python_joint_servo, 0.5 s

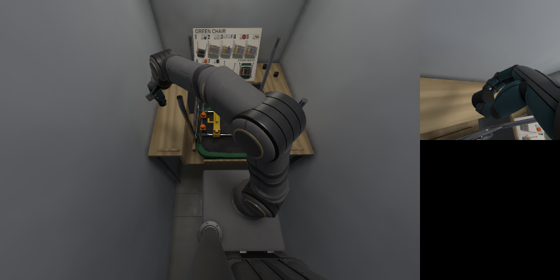R joints -49 14 -7 91 6 40 -8, 416 357 407, -1 -4 -100, 67 74 -3, 23, tips 13 21 104, 21 57 106, 5 57 105. Torso joints 501. Base. Head 0 62. Camera 3 158 834, 47 0 -88, 0 -100 0
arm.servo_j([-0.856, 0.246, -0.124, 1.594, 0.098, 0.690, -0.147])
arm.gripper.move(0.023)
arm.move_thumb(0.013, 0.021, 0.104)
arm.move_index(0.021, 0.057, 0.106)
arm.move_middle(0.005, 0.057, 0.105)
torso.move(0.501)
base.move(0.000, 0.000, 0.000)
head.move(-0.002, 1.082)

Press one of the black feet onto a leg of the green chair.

arm.servo_j([-0.705, -0.008, -0.115, 1.559, 0.279, 1.034, -0.556])
arm.gripper.move(0.008)
arm.move_thumb(0.015, 0.037, 0.100)
arm.move_index(0.019, 0.048, 0.103)
arm.move_middle(0.005, 0.049, 0.102)
